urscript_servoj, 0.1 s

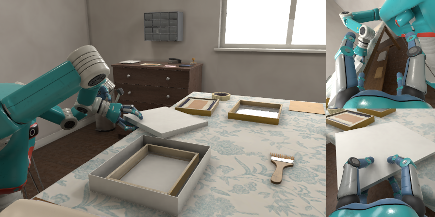R joints 129 34 -107 119 50 -89 -96, 537 -76 18, 90 -17 -41, -41 -65 -64, 44, tips 0 -28 123, 29 0 124, 0 29 123, -29 0 123. L joints 44 35 6 98 -48 100 -132, 404 198 60, -42 -90 -7, -91 41 10, 126, tips 0 73 123, 73 0 123, 0 -73 123, -73 0 123. Torso joints 229. Camera 285 -1045 361, 34 90 -28, 94 -35 -1
servoj([2.2491, 0.6000, -1.8687, 2.0714, 0.8709, -1.5539, -1.6778]) # right
rq_move(166) # right
set_thumb([0.000, -0.028, 0.123]) # right
set_index([0.029, 0.000, 0.124]) # right
set_middle([0.000, 0.029, 0.123]) # right
set_ring([-0.029, 0.000, 0.123]) # right
servoj([0.7743, 0.6051, 0.1036, 1.7101, -0.8304, 1.7538, -2.2960]) # left
rq_move(0) # left
set_thumb([0.000, 0.073, 0.123]) # left
set_index([0.073, 0.000, 0.123]) # left
set_middle([0.000, -0.073, 0.123]) # left
set_ring([-0.073, 0.000, 0.123]) # left
set_torso([0.229])

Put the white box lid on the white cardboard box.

servoj([2.2540, 0.6036, -1.8727, 2.0808, 0.8590, -1.5563, -1.6773]) # right
rq_move(188) # right
set_thumb([0.000, -0.023, 0.123]) # right
set_index([0.023, 0.000, 0.123]) # right
set_middle([0.000, 0.021, 0.123]) # right
set_ring([-0.025, 0.000, 0.123]) # right
